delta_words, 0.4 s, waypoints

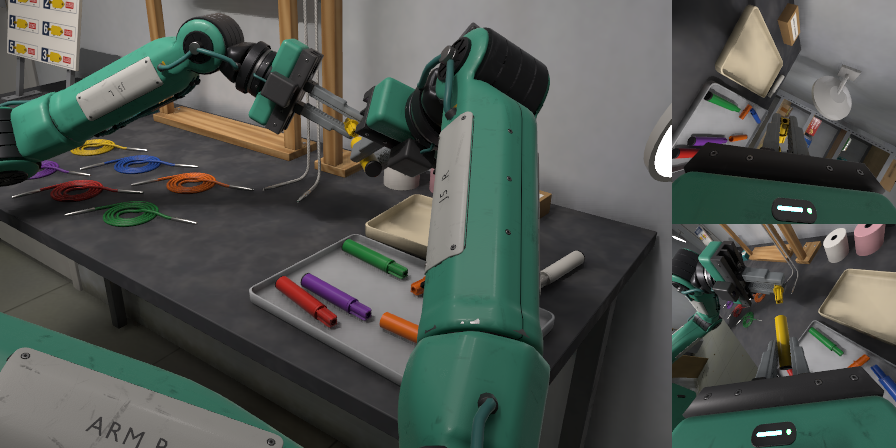R 38 258 685, -44 57 69, 87 47 17, 18. L 17 260 810, 86 44 -23, 47 -88 5, 12. Camera 435, 0 45 89, 100 1 0

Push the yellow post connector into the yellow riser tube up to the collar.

R left 3 up 4 away 17 tipnear 1 cw 3 tipleft 2 close 18 L up 1 near 3 tipaway 0 close 12
